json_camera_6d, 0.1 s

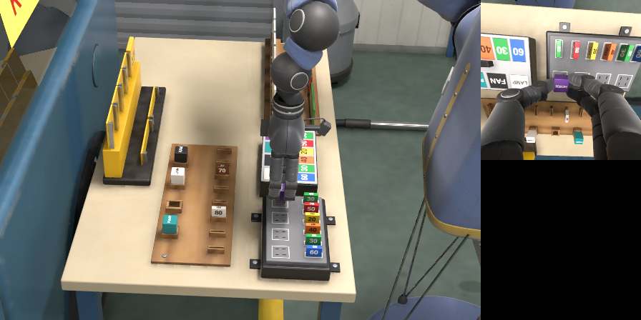R 84 51 1590, -4 81 59, -4 59 -81, 21, tips 0 -22 175, 15 22 177, -15 22 178. Camera 1067, 3 -81 -59
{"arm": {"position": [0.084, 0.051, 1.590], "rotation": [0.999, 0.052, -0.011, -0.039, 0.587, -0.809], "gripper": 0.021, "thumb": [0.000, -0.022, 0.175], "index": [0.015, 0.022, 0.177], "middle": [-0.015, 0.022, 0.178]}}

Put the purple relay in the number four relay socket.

{"arm": {"position": [0.083, 0.051, 1.592], "rotation": [0.999, 0.051, -0.012, -0.039, 0.587, -0.809], "gripper": 0.007, "thumb": [0.000, 0.010, 0.159], "index": [0.015, -0.004, 0.167], "middle": [-0.015, -0.006, 0.166]}}
